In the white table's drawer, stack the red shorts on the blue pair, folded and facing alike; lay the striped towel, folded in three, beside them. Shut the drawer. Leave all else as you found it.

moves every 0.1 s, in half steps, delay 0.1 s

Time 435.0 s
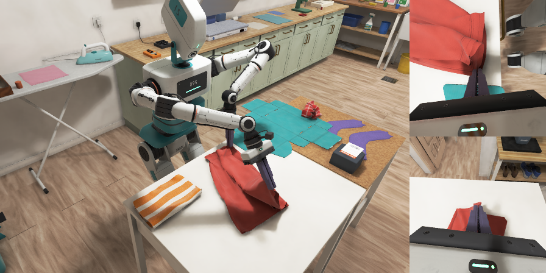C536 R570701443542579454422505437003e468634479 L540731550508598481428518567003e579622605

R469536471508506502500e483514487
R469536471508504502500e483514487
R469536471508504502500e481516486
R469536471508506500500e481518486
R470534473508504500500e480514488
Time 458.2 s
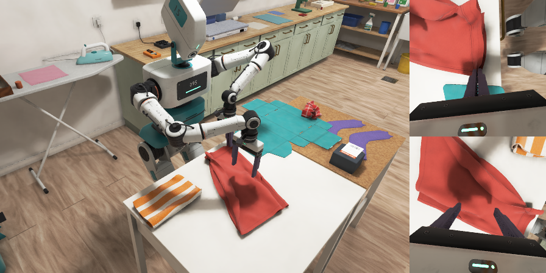C536 R550719490500600500427500569100e477666482 L540731550508598481428518567003e579622605

R499526487500514500500
R499526487501514498500
R497528489501514498500
R495530488500516500500
R493532488500518500500
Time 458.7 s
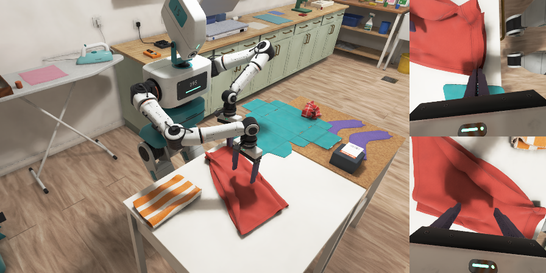C536 R550725487500600500436500577100e476669481 L540731550508598481428518567003e579622605

R491532489500518500500
R486530490500518500500
R484524489500518500500
R479514486500512500500
R473504484500506500500
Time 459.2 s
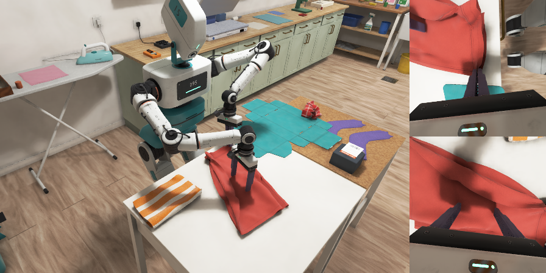C536 R547734484500600500450500587100e472673480 L540731550508598481428518567003e579622605

R470500481
R466500480500502500500
R463500477
R459500476502502501500
R458500478502502501500
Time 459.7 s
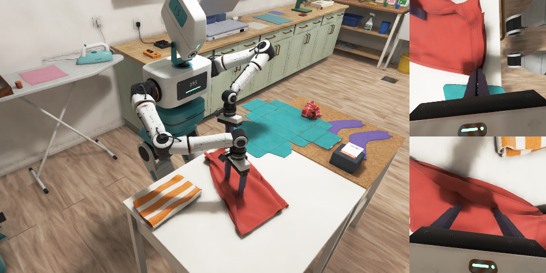C536 R538734479501600500453501588100e463675475 L540731550508598481428518567003e579622605

R460500479500502500500
R463500477
R461500477
R458502478
R458502478
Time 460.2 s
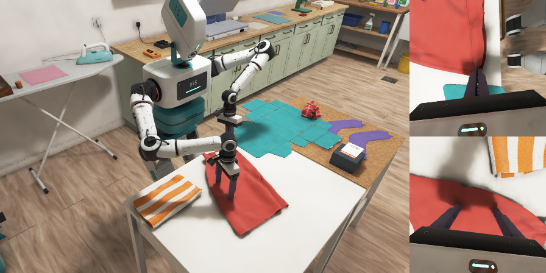C536 R528734473501600500454501589100e452675471 L540731550508598481428518567003e579622605

R462502479
R466500482
R469496483
R473492486500496500500
R478480490500492500500
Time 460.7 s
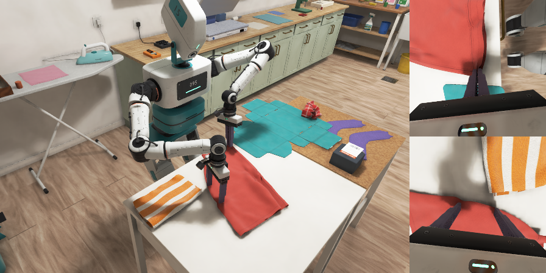C536 R517734467501600500454500589100e442675469 L540731550508598481428518567003e579622605

R481466493499490502496
R488462499499488502500
R493466504500488500491
R495470511502490501500
R494472513502490501496
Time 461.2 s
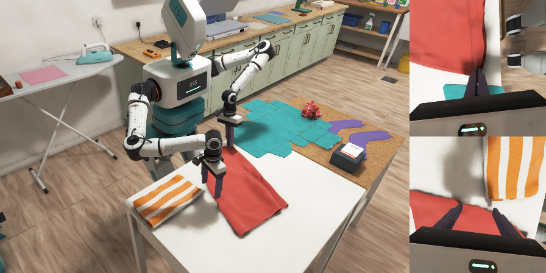C536 R513726466501600500446501584091e438672468 L540731550508598481428518567003e579622605

R498474516500490500500
R499474518500490500496
R500476523499490502500
R502476523500492500497e507480498
R503478526500492500500e503474497
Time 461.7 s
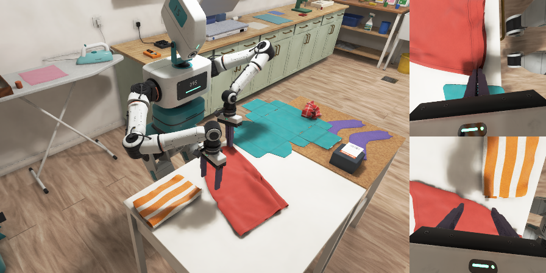C536 R512719471500600500438500578083e439669467 L540731550508598481428518567003e579622605

R503480526500492500500e507474498
R503488518e504486499
Re504492499
hold
R500500500
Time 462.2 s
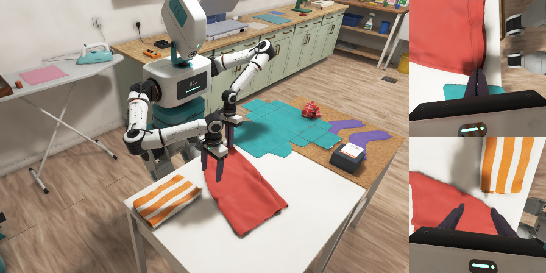C536 R513715476500600500434500575080e440664467 L540731550508598481428518567003e579622605

hold
L502500499 B499500500
L505500495 B496500500
L508500492 B494500500
L511500489 B492500500
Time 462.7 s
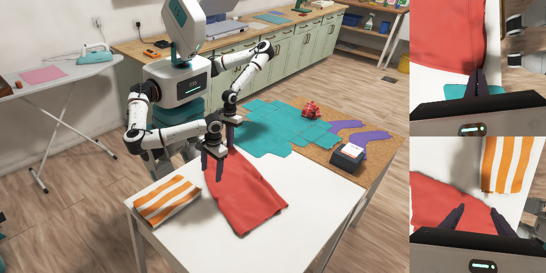C536 R513715476501600500434500575080e440664467 L540731550508598482428518567003e578622606

L516500486 B490500500
L517500484 B488500500
L519500483 B486500500
L520500481 B485500500
L522500479 B485500500
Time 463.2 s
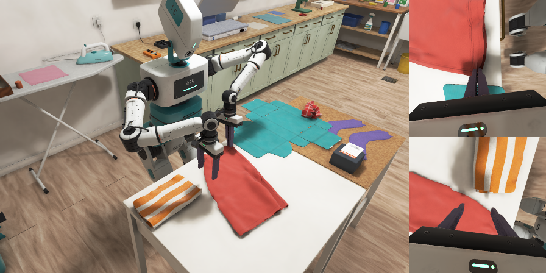C536 R508715480501600500434500575080e435664471 L540731550508598482428518567003e575623610

L522500479 B485500500
L522500479e501502496 B485500500
L520500481e501500496 B486500501
L519500483e501502496 B487500501
L519500485 B488500500
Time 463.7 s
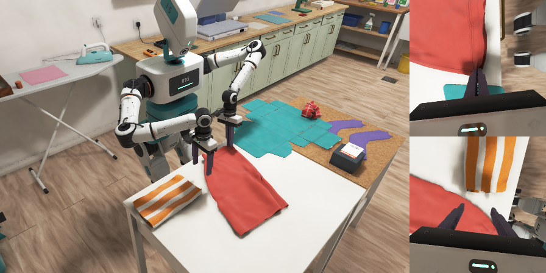C536 R503715486501600500434500575080e430664477 L540731550508598482428518567003e569624615

L514500487 B490500500
L511500491 B492500500
L508500494 B495500500
L505500495 B497500500
hold
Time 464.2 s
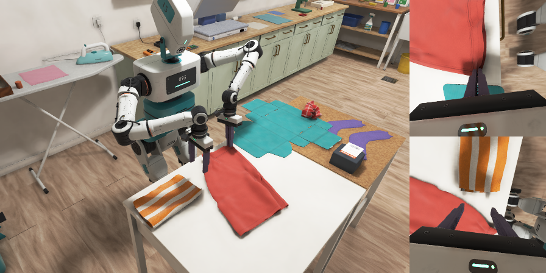C536 R499715490501600500434500575080e426664480 L540731550508598481428518567003e566625618

hold
R505500520501498498496 L500500500
R510502540499498496491
R513504549499496496500
R517506552499496496486
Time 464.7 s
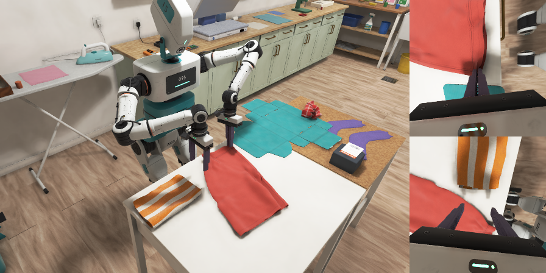C536 R500715494502600500434502575080e426664480 L540731550508598481428518567003e566626618

R517508559499496496500
R516510561499496496494
R516512561500496494500
R516514561500496494500
R519516559500496494500
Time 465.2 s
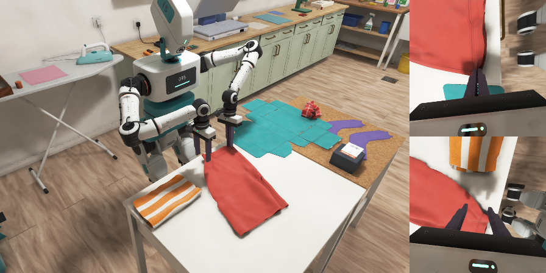C536 R505717510507600498431506572060e432666482 L540731550508598481428518567003e566626618

R518518555498496493496
R517522552497496495500
R515526550497496495500e529526514
R515526544497496495500e530562527
R511522536497498495500e522578531
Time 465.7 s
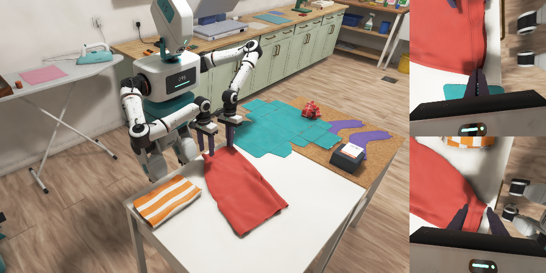C536 R509723525512599496429511569056e441671485 L540731550508598481428518567003e566626618

R507514521e512550522
R502504507
R500500500
hold
hold
